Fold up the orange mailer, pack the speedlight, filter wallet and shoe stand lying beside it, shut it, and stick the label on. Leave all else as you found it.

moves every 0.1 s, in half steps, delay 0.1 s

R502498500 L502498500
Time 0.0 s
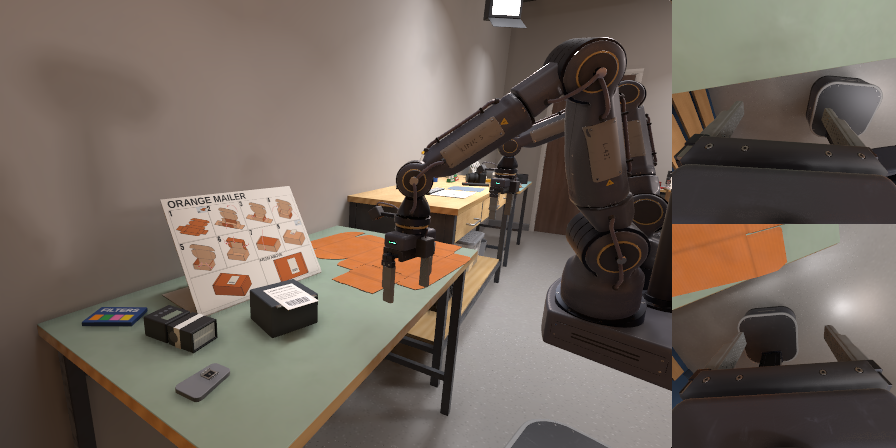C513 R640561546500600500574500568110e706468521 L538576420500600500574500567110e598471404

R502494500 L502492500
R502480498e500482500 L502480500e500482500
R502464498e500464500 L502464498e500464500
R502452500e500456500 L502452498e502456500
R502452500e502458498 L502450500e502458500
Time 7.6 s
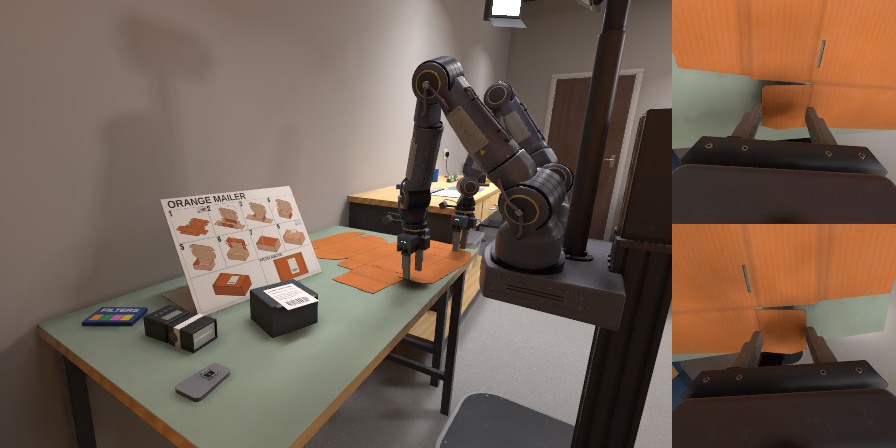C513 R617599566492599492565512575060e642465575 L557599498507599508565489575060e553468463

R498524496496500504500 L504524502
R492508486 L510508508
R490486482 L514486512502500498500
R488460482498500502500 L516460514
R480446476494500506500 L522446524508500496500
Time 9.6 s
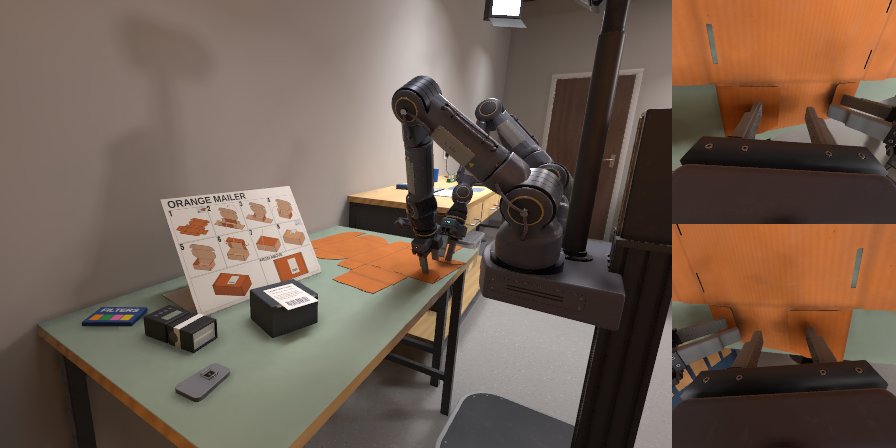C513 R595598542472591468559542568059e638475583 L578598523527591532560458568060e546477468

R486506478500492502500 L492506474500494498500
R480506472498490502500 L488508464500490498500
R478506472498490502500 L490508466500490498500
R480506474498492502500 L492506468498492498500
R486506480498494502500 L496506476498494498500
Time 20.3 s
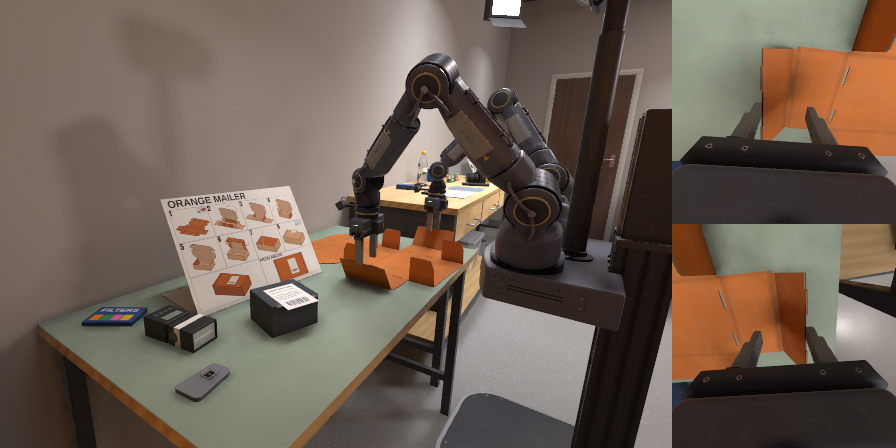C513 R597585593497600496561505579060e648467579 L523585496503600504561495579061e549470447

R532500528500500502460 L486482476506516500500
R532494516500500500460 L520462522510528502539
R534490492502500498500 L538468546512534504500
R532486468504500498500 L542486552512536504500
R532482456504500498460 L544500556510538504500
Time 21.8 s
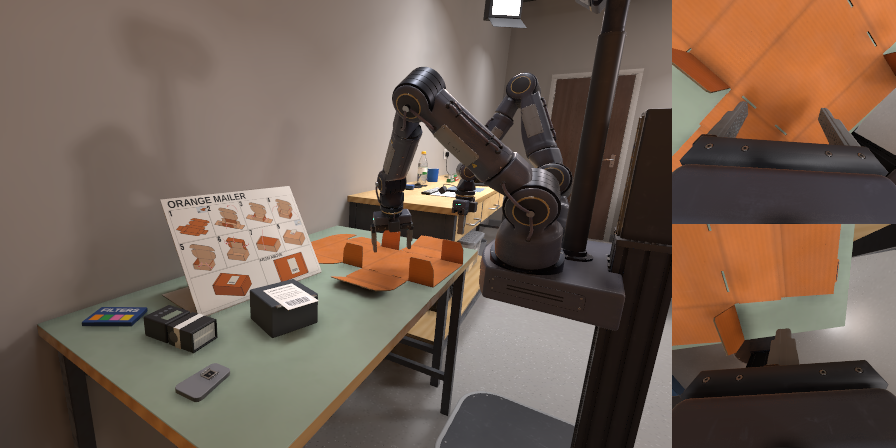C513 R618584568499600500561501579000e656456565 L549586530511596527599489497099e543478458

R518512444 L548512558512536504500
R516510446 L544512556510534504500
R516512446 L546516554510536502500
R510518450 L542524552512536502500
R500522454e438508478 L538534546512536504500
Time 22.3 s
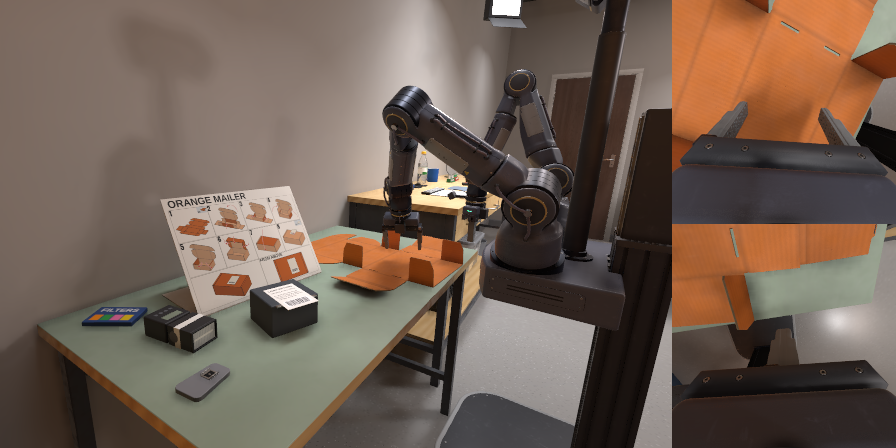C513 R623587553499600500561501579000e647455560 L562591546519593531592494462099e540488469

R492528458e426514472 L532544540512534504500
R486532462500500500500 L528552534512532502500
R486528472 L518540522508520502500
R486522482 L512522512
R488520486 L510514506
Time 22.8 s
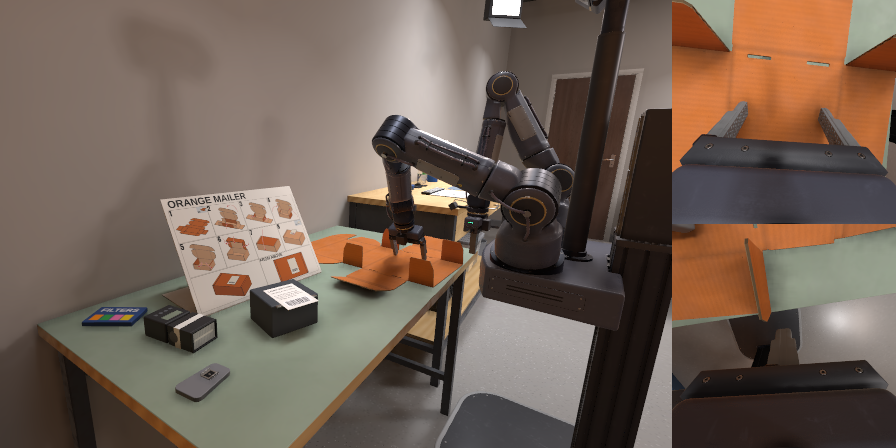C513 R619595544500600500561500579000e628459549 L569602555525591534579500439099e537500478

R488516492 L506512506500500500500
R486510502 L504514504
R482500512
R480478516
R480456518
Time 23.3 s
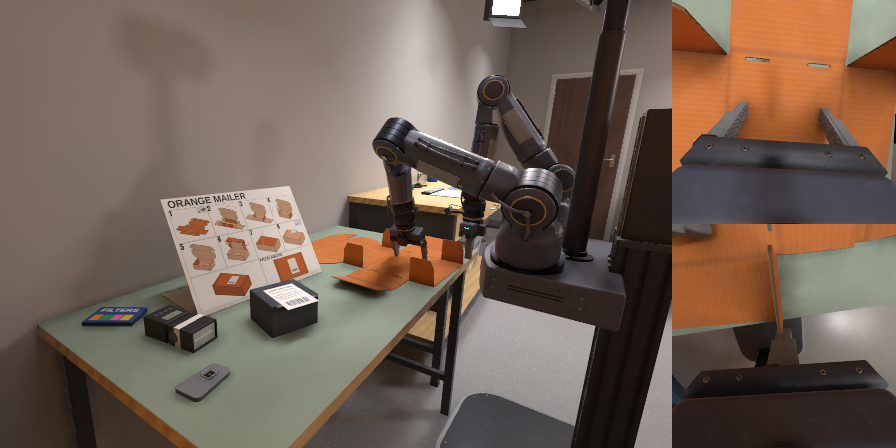C513 R615597544500600500561500579000e628461553 L569603556526591534579500439099e537500478

R476450520 L504514500
R470456524
R460460530
R456466534
R454478534
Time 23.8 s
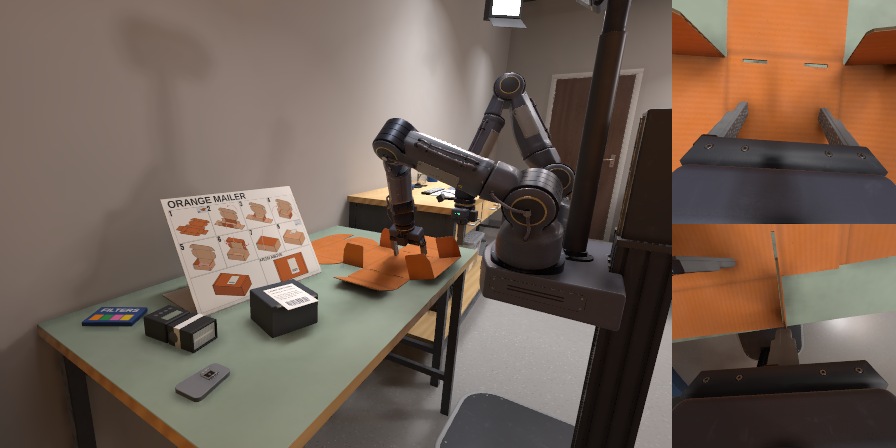C513 R608585550501600499561500579000e643458563 L569603557526590534580500440099e537501478

R450486536
R450496536
R454504536
R464510528
R478514518
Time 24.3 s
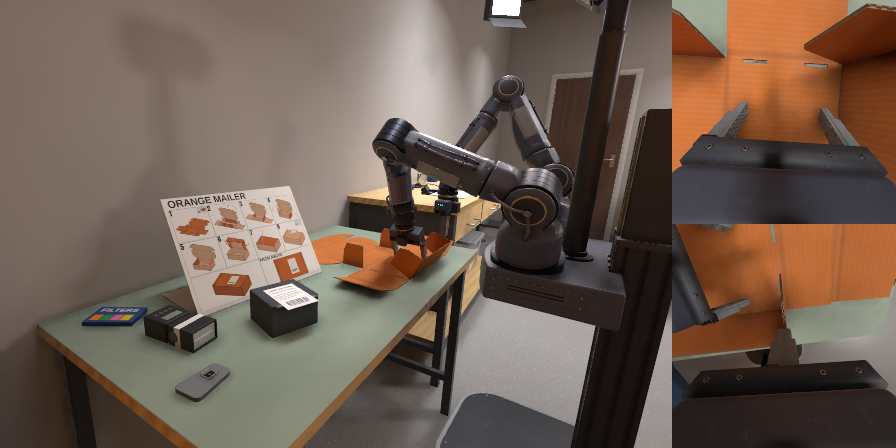C513 R595582559500600500561500579000e641461566 L569603557526590534580500440099e537501478

R492512508
hold
hold
hold
R484482520500496498500 L506516494
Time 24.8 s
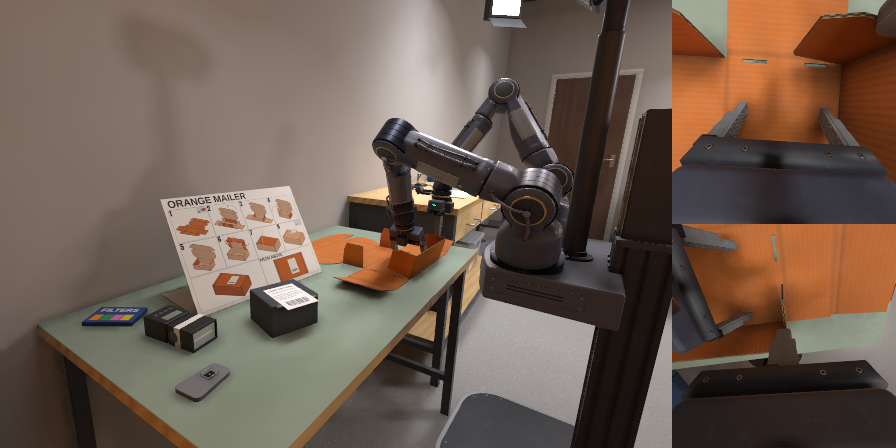C513 R593582561499600500561501579000e640461567 L569603557526590534580500440099e537501478

R460460540500492498500
R438466552
R430492554
R426502554e458540530
R424502554
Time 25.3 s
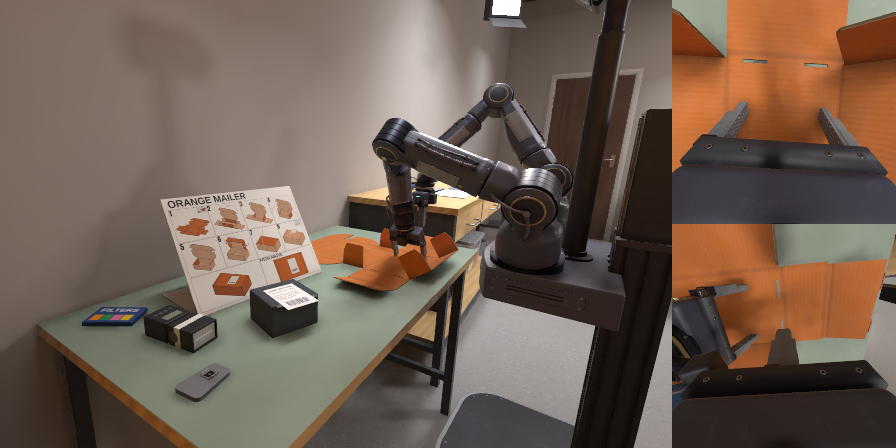C513 R576577575500600500558500581000e636467572 L569603557526590534580500440099e537501478

R426502554
R424504552
R422504554
R422504554
R424504556
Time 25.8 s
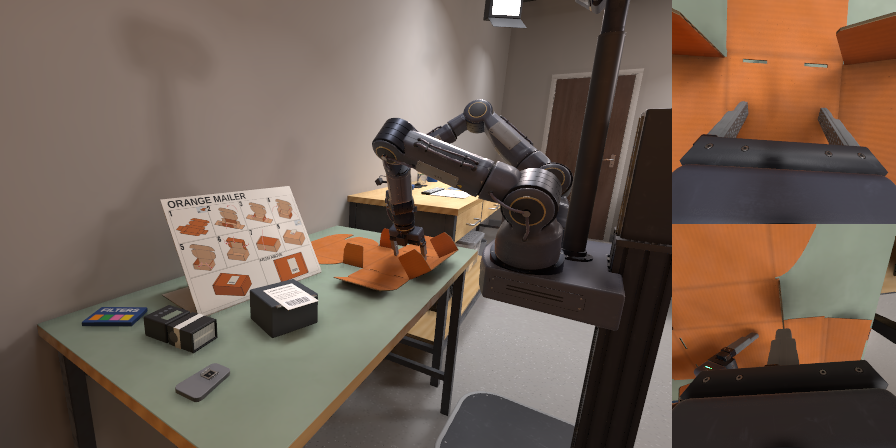C513 R555578590500600500558500581000e622481577 L569603557526590534580500440099e537500478

R428508552
R442534542
R464562526
R486582512
R502584500
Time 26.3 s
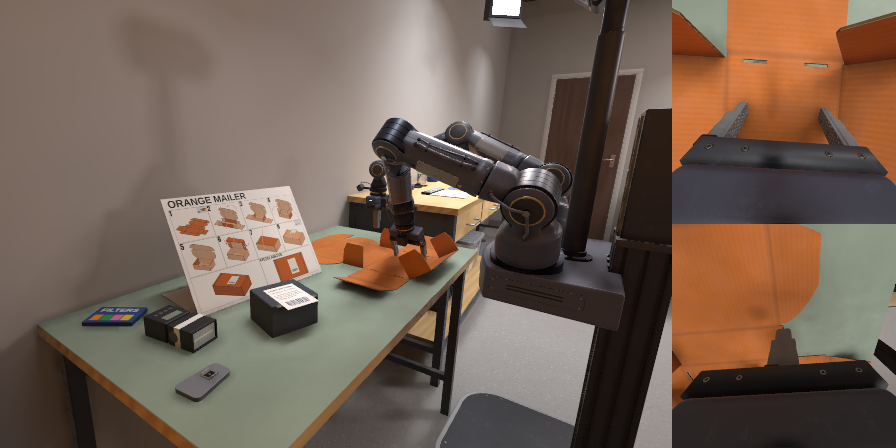C513 R542591599501600500558500581000e610499579 L569603557526590534580500440099e537500478

R514554490
R520512486
R522476484
R522454484500500502500
R528452478502500504500
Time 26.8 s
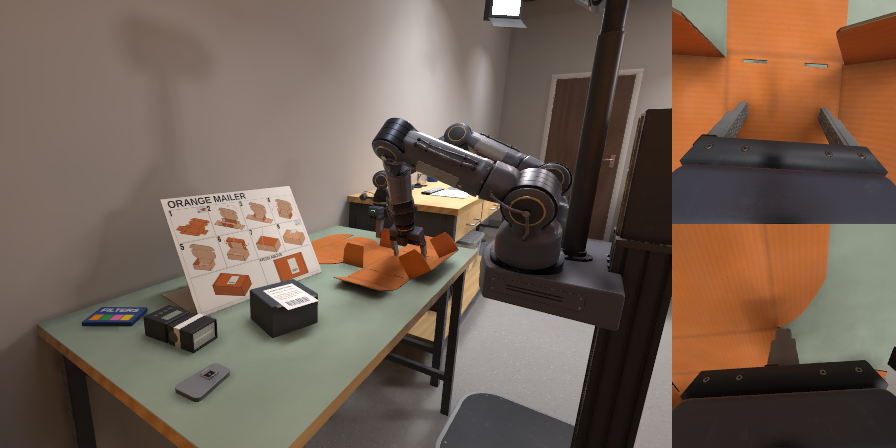C513 R546593597499600501558500581000e612494579 L569603557526590534579500439099e537500478

R534456474506500508500e542440496
R540464470508500510500
R546472470508500510500
R550480466506500508500
R552488462506500508500
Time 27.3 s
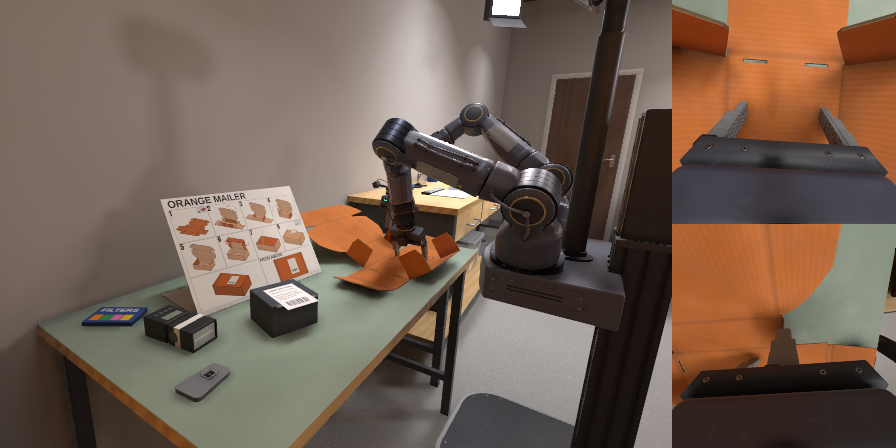C513 R555582590487599509558500581000e624477575 L570603557526590534579500438099e537501478

R554498462506500508500
R554506464506500508500
R552516464506500508500
R550524466506500506500
R538530476502500502500
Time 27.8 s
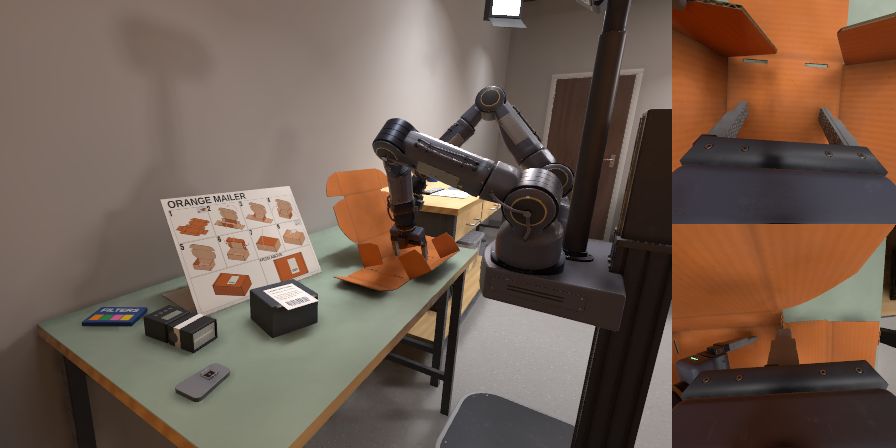C513 R567581581477596516558500581000e631466567 L570603557526590534579500438099e537501478

R522530486500500500500
R510526496
hold
hold
hold
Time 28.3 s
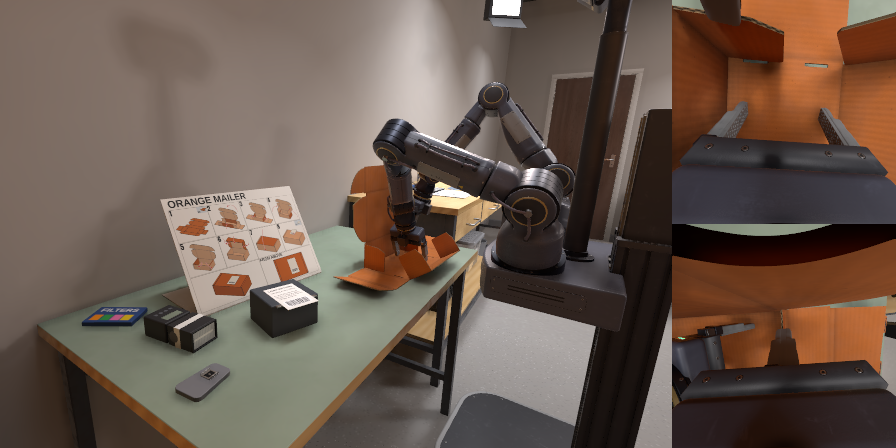C513 R571583578477596515558501581000e631465566 L570603557526590534579500438099e537501478

L488482484490496506511
L478446468482496512500
L480426452482498516500
L486436432482498516500e526426464
L489448420480496514500
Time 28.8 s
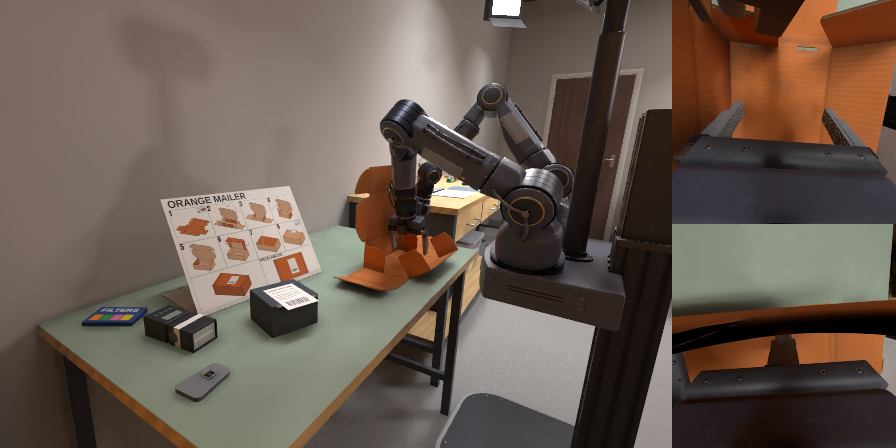C513 R570584578477596515558501581000e631465566 L566590546516596522580500440110e542486473

L493458412480496514500
L499476404480498514500
L503494402480498514500
L501502402482498512500
L493508404484500510500
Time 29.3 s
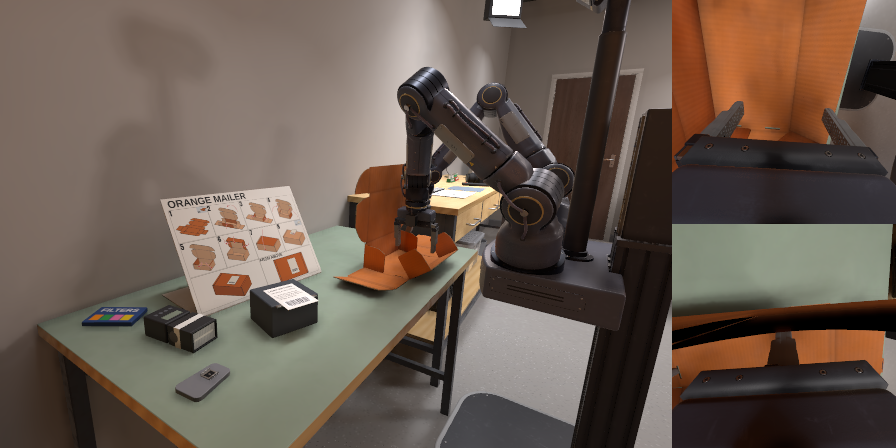C513 R570584578477596516558501581000e631465566 L565585518502600504581500442110e550472464

L475514410488500508500
L460512426494500504487
L460496464
L466482504500500500471
L466478524
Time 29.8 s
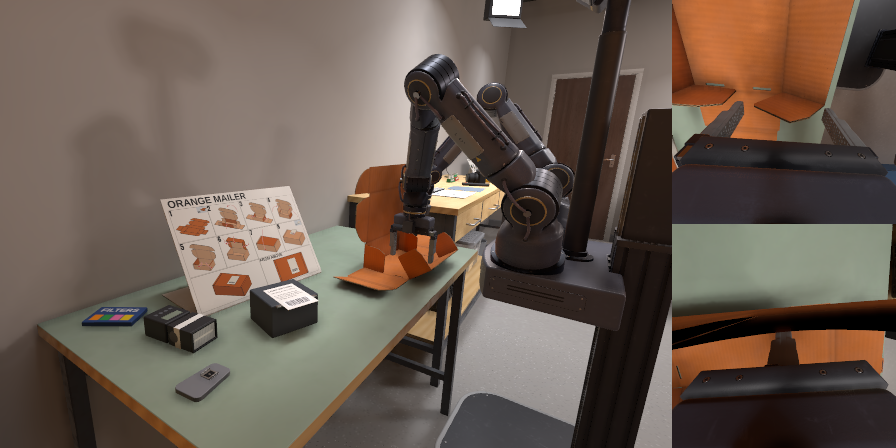C513 R570584578477596516558501581000e631465566 L556585507500600500581500442109e551469455

L466484526500500500466
L462490530
L456502530
L458512530
L460520528e476530518
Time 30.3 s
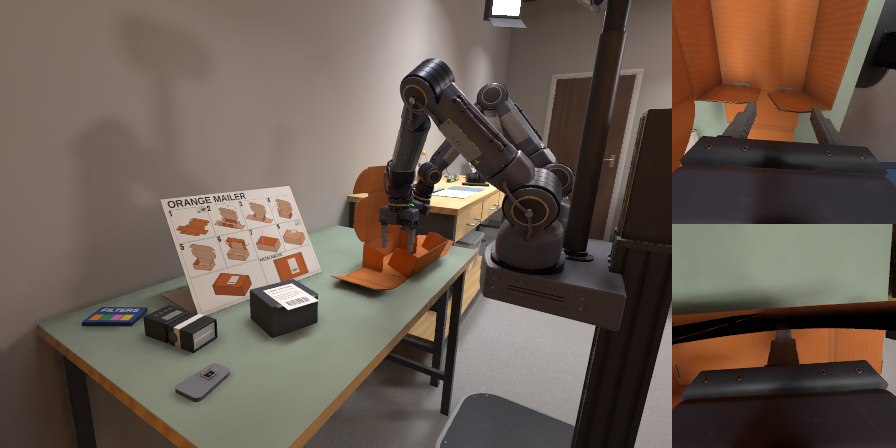C513 R570584579477596516558501581000e631465566 L546582515501600500581499442075e547473456

L472522520
L486520510
hold
hold
hold
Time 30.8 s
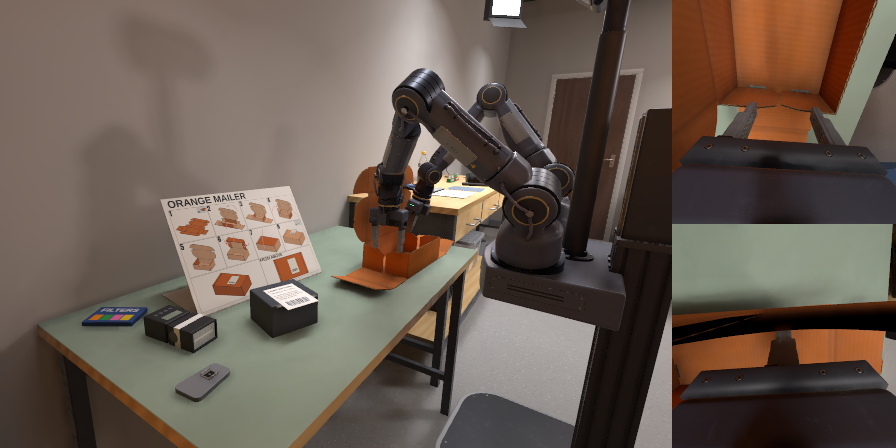C513 R570584579477596516558501581000e631465566 L542584518501600499581499442075e545476458

R532488502498500494500 L498516494
R566466504494500490500 L496520490
R588468515494500490500
R594486531494502490500
R580498553492502490500
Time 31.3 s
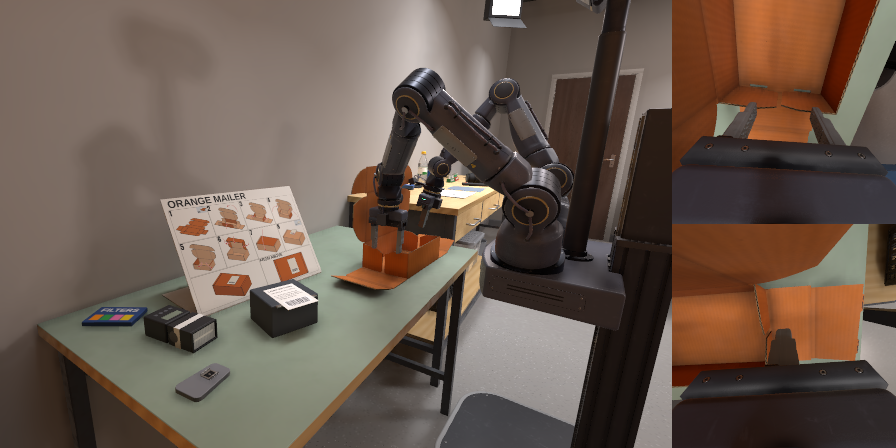C513 R587579583484598511559500581000e645460569 L541584518501600501581500442074e545476457

R568502574492500490500
R559502586492500490500
R553506590494500490500
R549524580494500490500
R544548570494502490500
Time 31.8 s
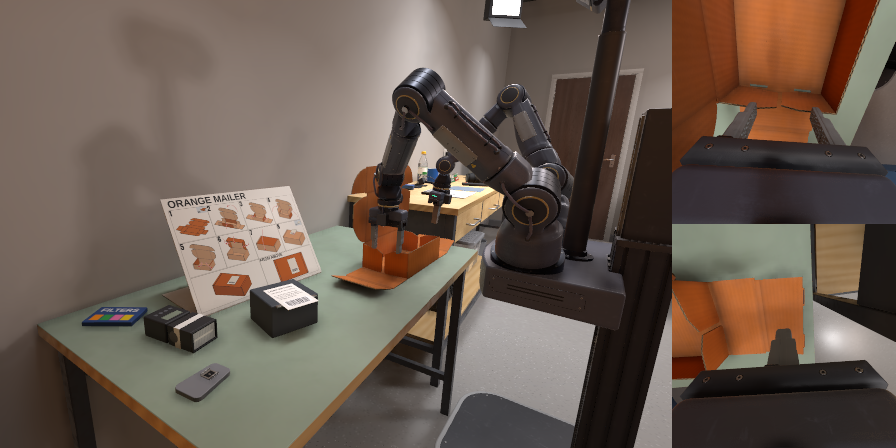C513 R603582605493600504559501581000e655466580 L541584518501600501582500442075e545476457

R530572546494502490500
R518584522494500490500
R506572504
R496542492500500500500e484530520
R486500480492502506500
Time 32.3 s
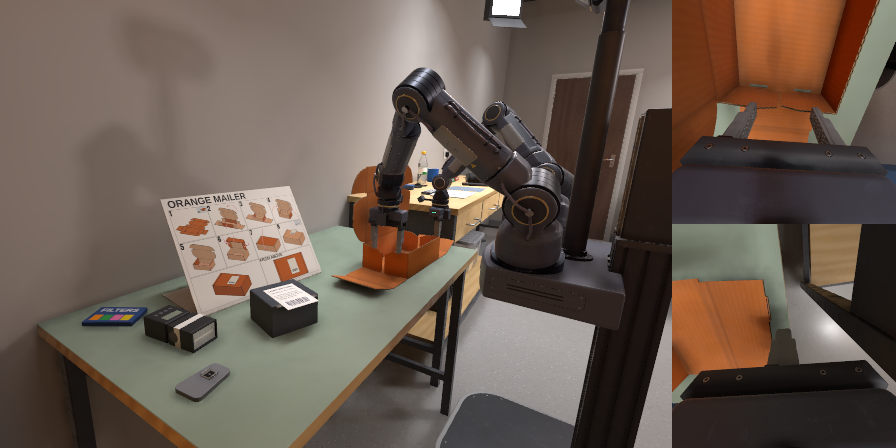C513 R607600611499600499559501581000e649478590 L541584518500600501581500442074e545476457

R482470472482500512500
R472464462478500518500
R464476450476500520520
R456490438478500516500
R454498432482500512540
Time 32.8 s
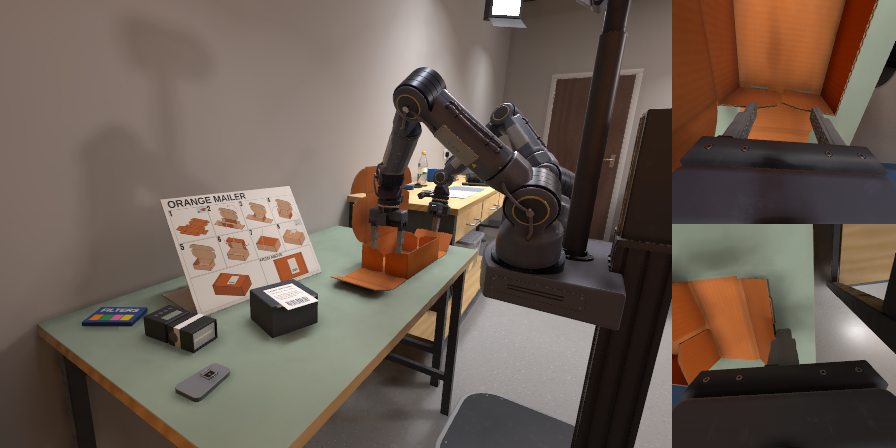C513 R600594602486597481558524578000e657479592 L541584517500600500581500442074e545476457

R462476446490500508500
R472460458496500502540
R470446456498498502535
R472446460500500502531
R468456456500500500500
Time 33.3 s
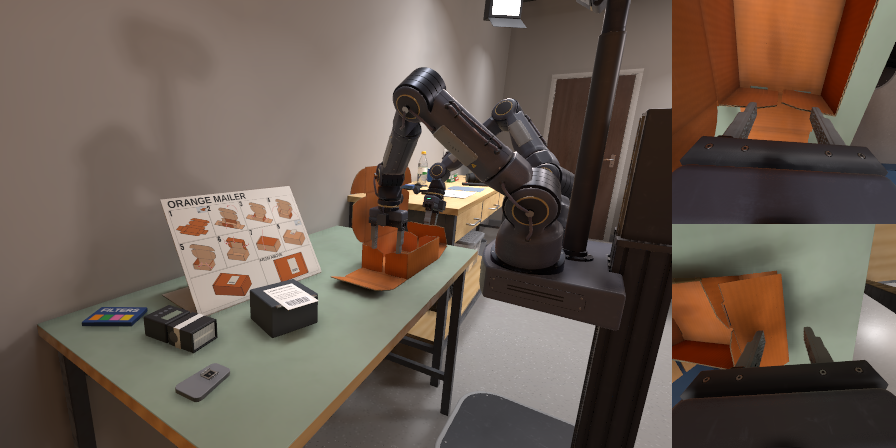C513 R592583590482596476557530577068e656473587 L541584517500600500581500442074e545476457

R464470450
R458482442
R456494438
R456508440502500500500
R460518444504500498500
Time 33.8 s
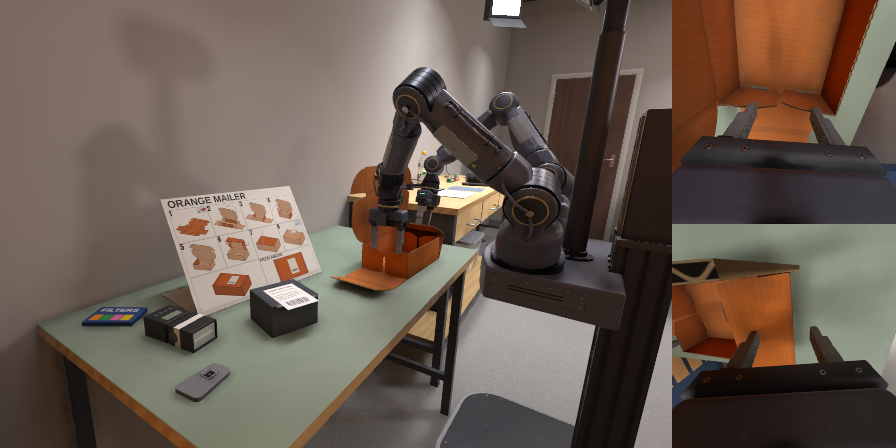C513 R580579575483596477557529577070e648470582 L541584517500600500581500442074e545476457

R468524456510500492500
R480524470514500490500
R490514484510500494500
hold
hold
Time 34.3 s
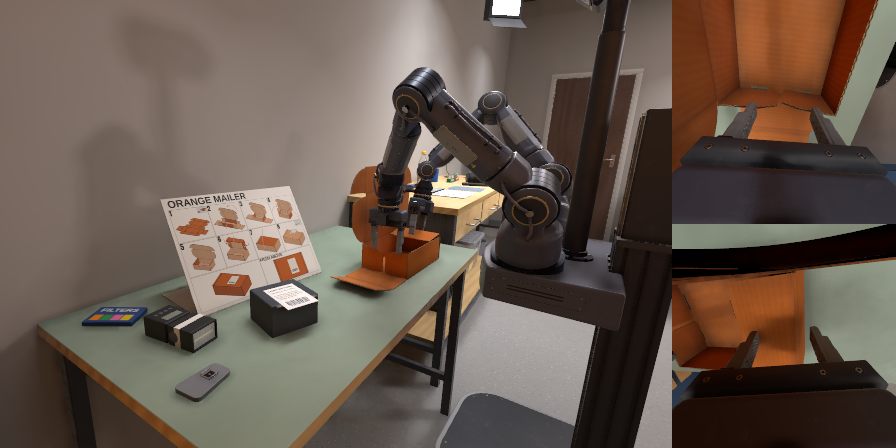C513 R575584568488598484559520579070e637470577 L541584517500600500581500442074e545476457

R498514500512500498460
R494528504524500496460
R492532510526500498460
R496530518522502500500
R500528524520502502500
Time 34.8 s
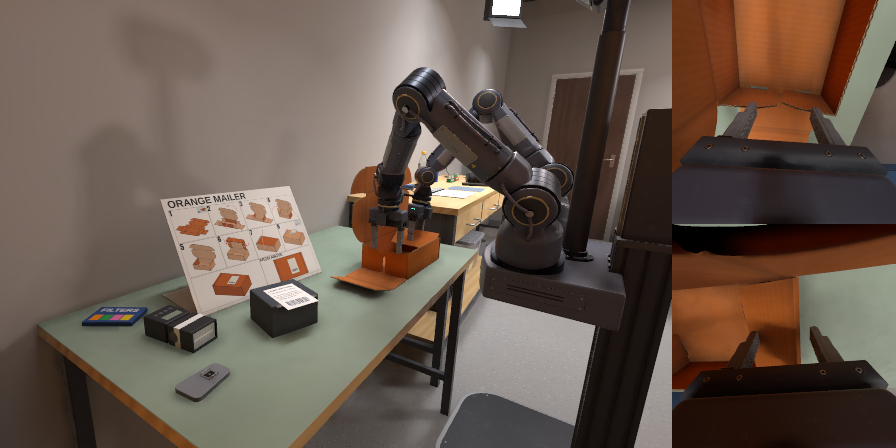C513 R574590570489599501559506580060e628469569 L541584517500600500581500442075e545476457

R504526526518502504460e474504478
R506526530514500508463e478506484
R504524526510500510500e478506484
R498526522510502510500e470508476
R496530518510502510500e462512472
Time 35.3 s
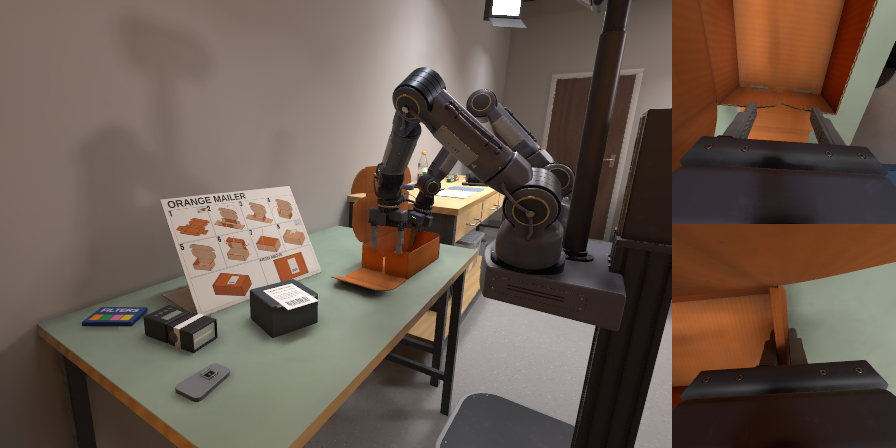C513 R573596575482597513559500581011e621470563 L541584517500600501581500442075e545476457

R500530514e468516482
R504530512e476518494
R508530510500502500500e480520500
R508530510498502500505e482520504
R510536510e476524500
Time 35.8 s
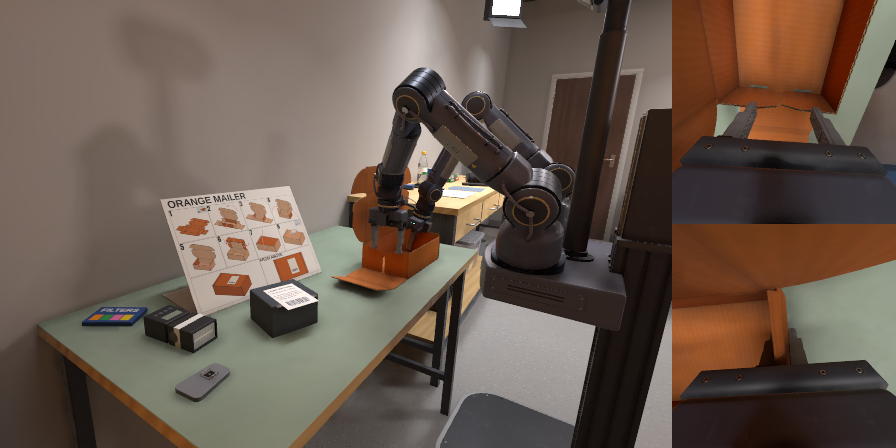C513 R572600576479597516559500581012e616472560 L541584517500600501581500442075e545476457

R508540510e474526500
R508538510e476524502 L502520496498500502500
Re480518498
hold
R506526510
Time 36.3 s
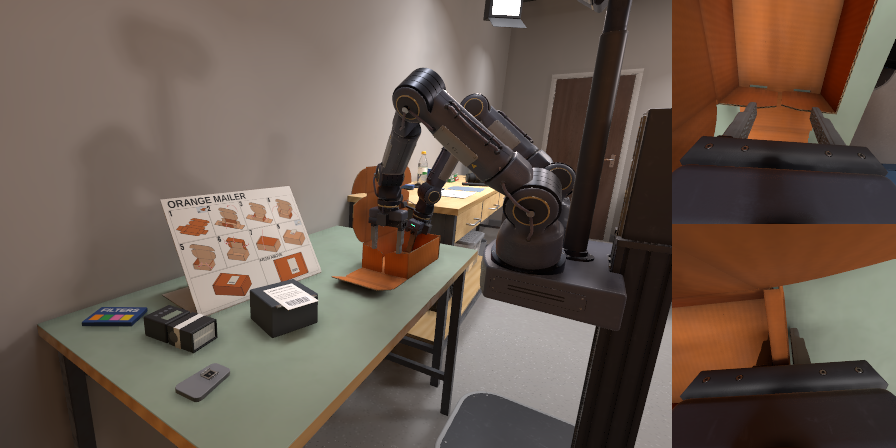C513 R573602576480597514559500580017e615474562 L541584517501600500581500442074e545476457

hold
hold
R506522510504500504492
R506518510
R506518510502500504500
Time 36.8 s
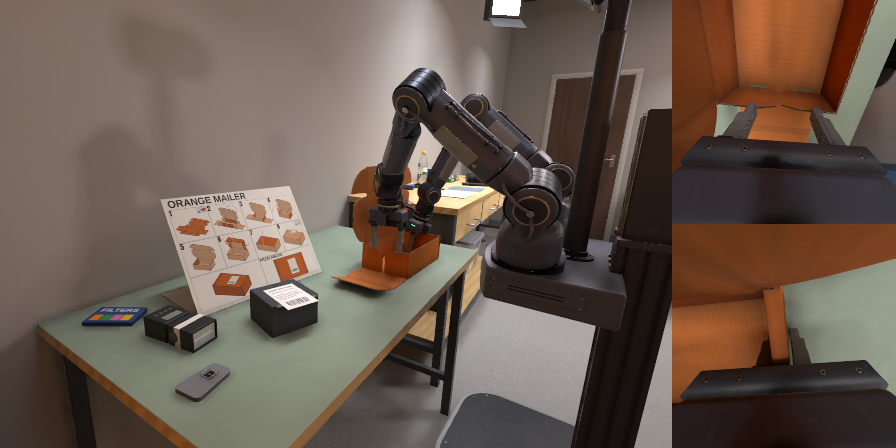C513 R573602576481597514559500580017e615474561 L541584517501600500581500442074e545476457

R506520510502500504510
R506524510
R506528510504502504504
hold
R506526510502500504500
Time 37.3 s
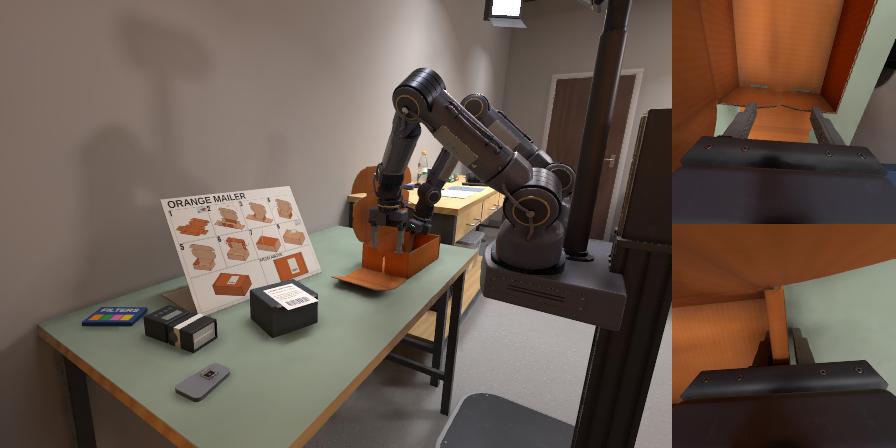C513 R573602576481597515559500580027e615474561 L541584517501600500581500442075e545476457

R506528508
hold
hold
hold
hold
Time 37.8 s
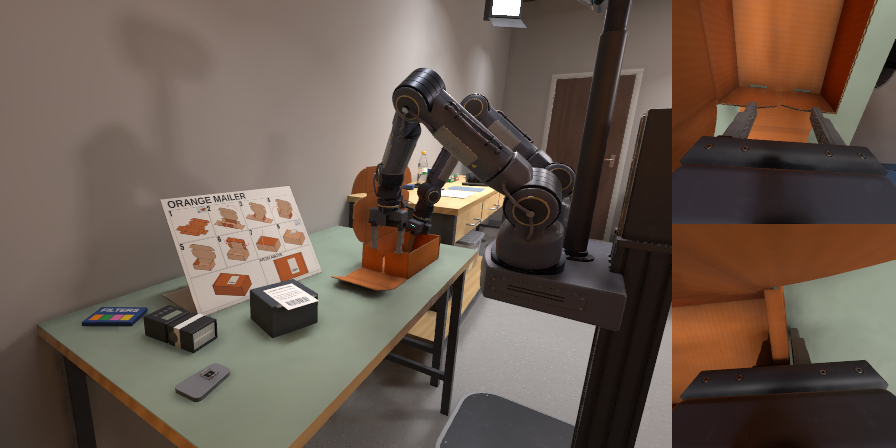C513 R573602576481597514559500580017e615474561 L541584517501600500581499442074e545476457

hold
R502520508502500504483 L500498494500484502460
R498512506 L498478490500468502460
R498510508502500506500 L494470484500464502460
L486474472500462502500
L478488462500462500460
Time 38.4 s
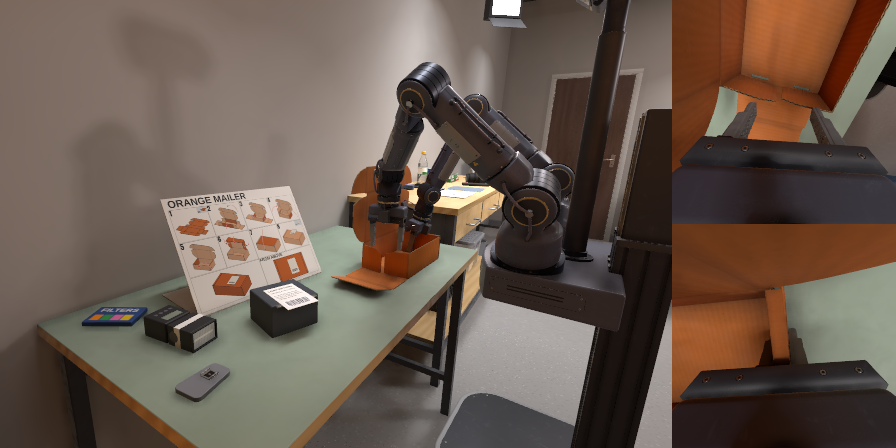C513 R573602576481597514559501581012e616474562 L539580514500600500592500461065e548471453

L474496456500464500460
L470500454500464500460
L468500456500464500465
L464500458500462500500
L464500460500464500500
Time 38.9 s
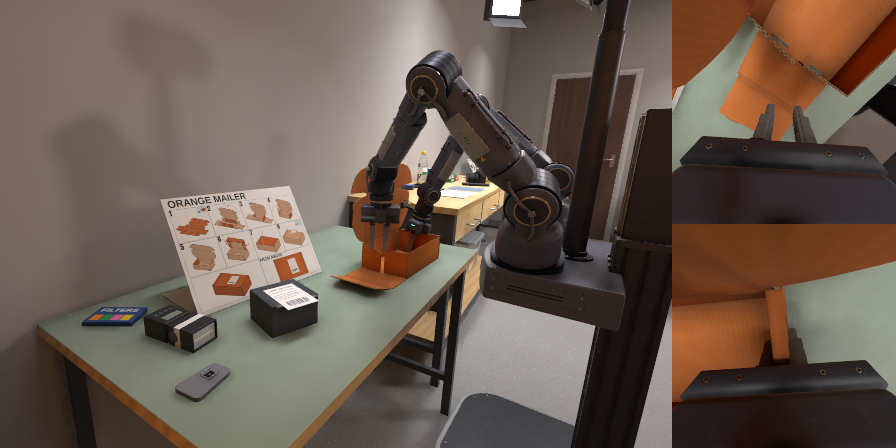C513 R573602577481597514559500580012e616474562 L531579502500600500600500496011e550468446

L462502458498464500500
L464502460500464500500
L462500460500462502500
L462502460500462502500
L466508462500464500500
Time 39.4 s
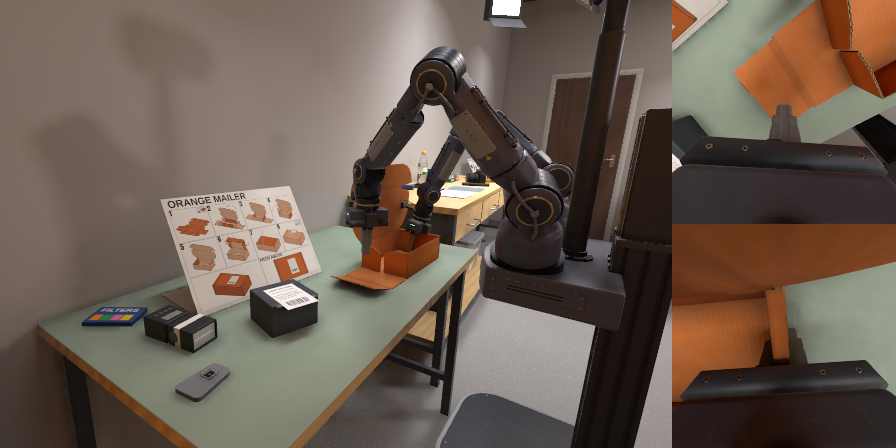C513 R573602577481597514559500580012e616474562 L520579491500600500595500531000e551468441

L468514462500464500500
L474524466500464500500
L478534470500462500500
L482542476500462500500e478522502
L486546478500464500500e476526506
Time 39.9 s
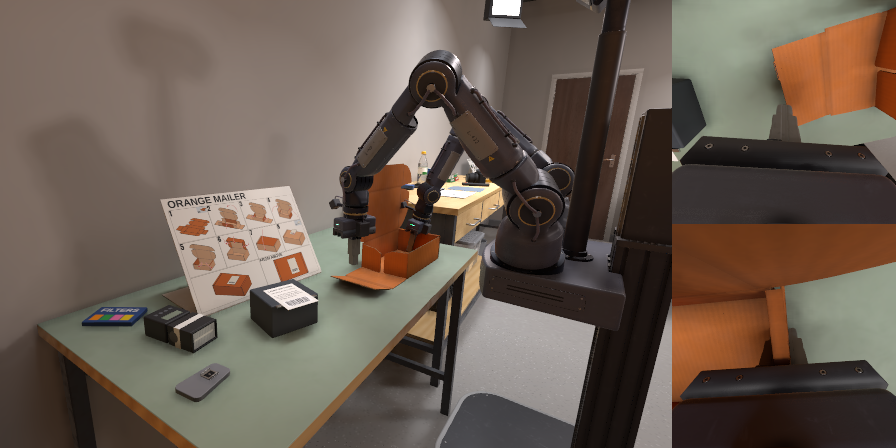C513 R573602577481597514559500581012e616474562 L512586481500600500578500563000e547472440

L494548490500464500500e478524516
L502548502500466502500e478524526
Re484506486 L506544506498480502500
L508534508500494500500
L514502518510500494500
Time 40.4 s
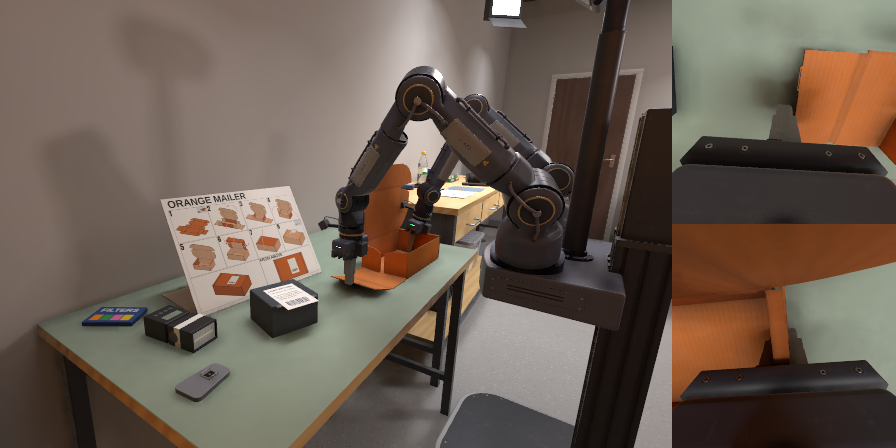C513 R573602577481597514559500581012e616474563 L511599480500600500559500581000e542478445

L522470526518500488500
L530466536524500484500
L538478550526502482520
L546492562522500482500
L554498570518500486540
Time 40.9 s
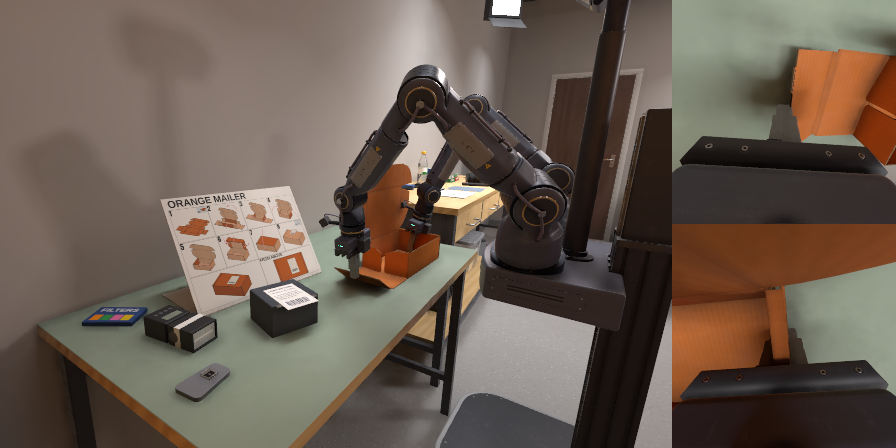C513 R573602578482597514559499581012e616474563 L517593488512598518557478579000e542478437

L538478552510500494500
L532460540504502498540
L532448540502502498537
L530448538502500500532
L532458544
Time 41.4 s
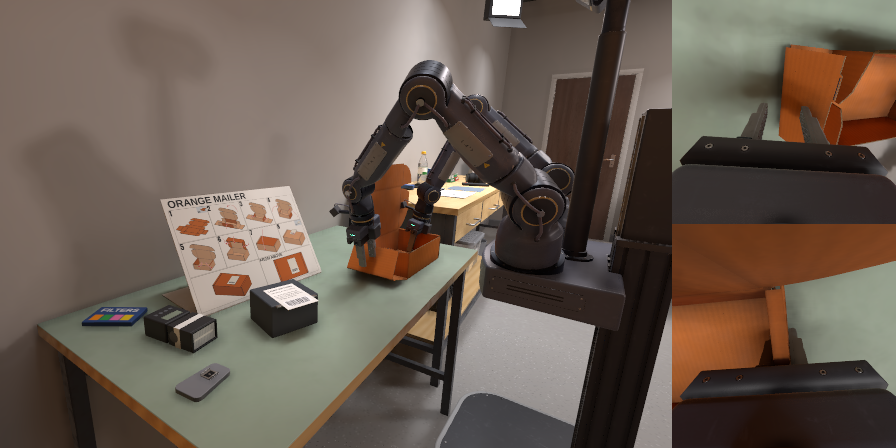C513 R573602577481597514559500581012e616474563 L526584501517596523556471577059e546473439

L536470548500500500500
L542482556
L546494562
L544508560498500500500
L542520556496500502500
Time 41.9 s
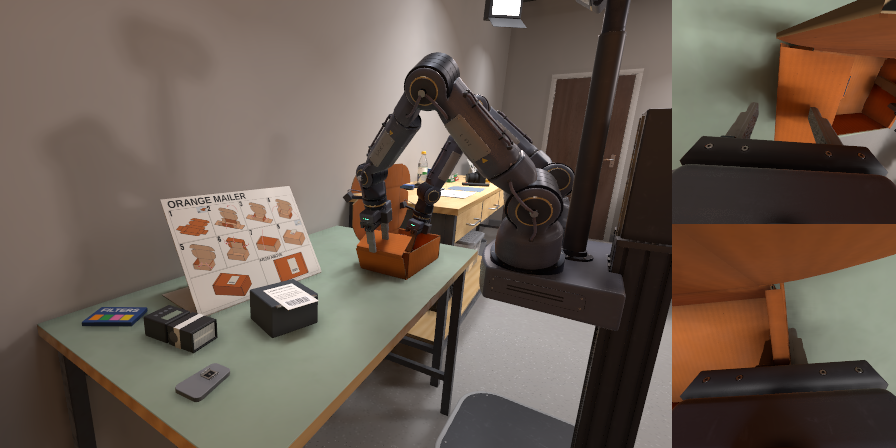C513 R573602577481597514559500581012e616474563 L537579516517596523556471578070e548471450

L532524540492500508500
L522522528486500512500e510502560
L512514514
hold
hold
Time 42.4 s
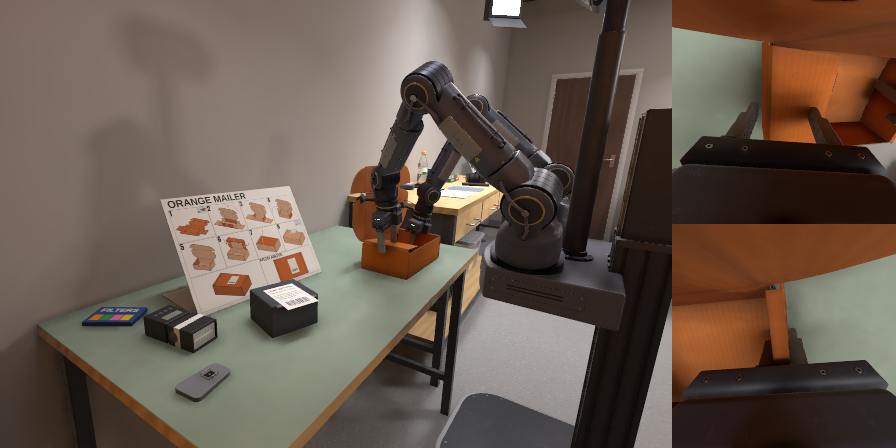C513 R573602577481597514559500581012e616474563 L543583524511598516558481579070e550471461

hold
L500514508494500510460
L496528514490498520460
L490530508490498524460
L482530496492498524460
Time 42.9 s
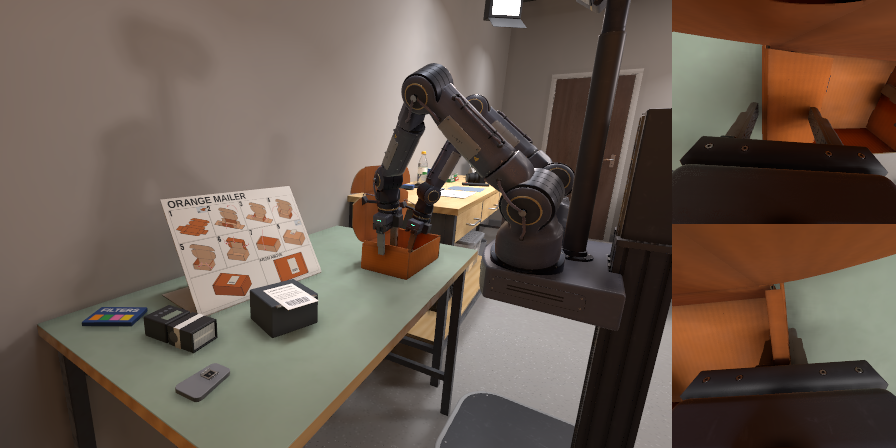C513 R573602577481597514559500581012e616474563 L542587526502599511558490581058e554470470

L480530496498500520460
L482534500504500516500
L484532504508500512500
L484534504510500512496
L484536504512500512500
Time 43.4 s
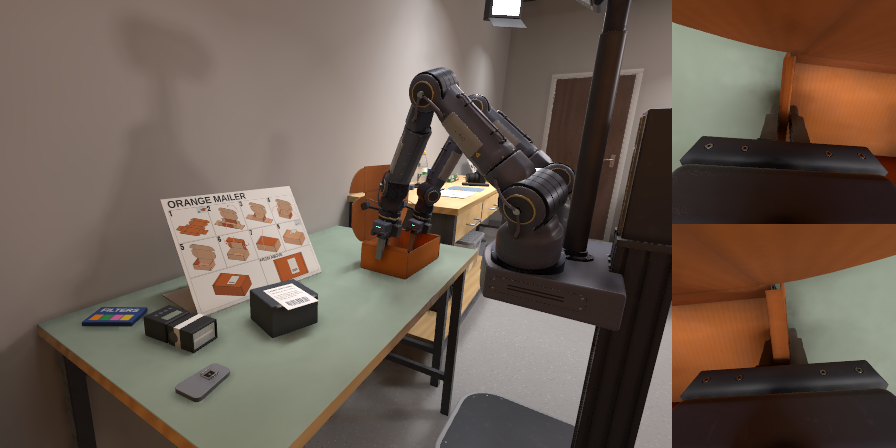C513 R573602578482597514560499580012e616474563 L536594523484598509559502581011e559471479

L488534506512500510500
L492530502
L496530500
R496512498504498506500 L498528498
L498528496500498498505
